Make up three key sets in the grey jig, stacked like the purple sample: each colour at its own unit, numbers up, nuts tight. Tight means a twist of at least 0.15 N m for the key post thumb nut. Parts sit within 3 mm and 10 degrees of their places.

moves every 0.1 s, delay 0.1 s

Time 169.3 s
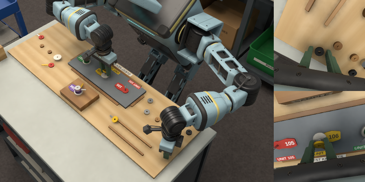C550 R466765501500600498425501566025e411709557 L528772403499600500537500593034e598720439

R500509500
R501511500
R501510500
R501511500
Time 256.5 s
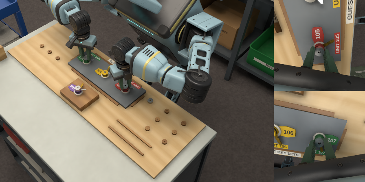C550 R441763523500600500410500543022e397712587 L487762479500600501595500531024e551713436

R500502499499555500500e502491502 L499501500499558501500e499504499
R500502499499555500500 L499501500499557500500
R500502499500555500500 L499501500500558500500
R500502499500555500500 L500501499500558500500e499508499
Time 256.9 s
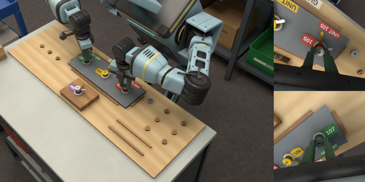C550 R441763524500600499470501595022e398708588 L487762480500600500585500447024e551715436

R500502499500555500500 L500501499500558500500
R500502499499551500500e502491502 L500501500500558500500e499506500
R500502499499532499500 L500501499499558500500
L500501499499554500500
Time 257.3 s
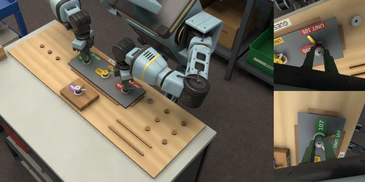C550 R441763524500600500548501588022e399705588 L487763480499600501514501401024e550719435

R500501499500502500500 L500501499500534499500
hold
hold
L500501499499500500500
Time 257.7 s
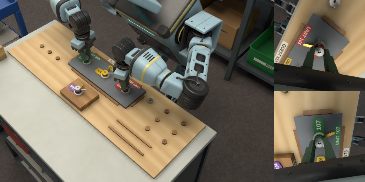C550 R441763523500600500557500582022e399705588 L487763480500600501463501407024e550721435

R500501499500499500510 L500501499499500500510
R500501499500499500508 L500501499499500500507
hold
hold
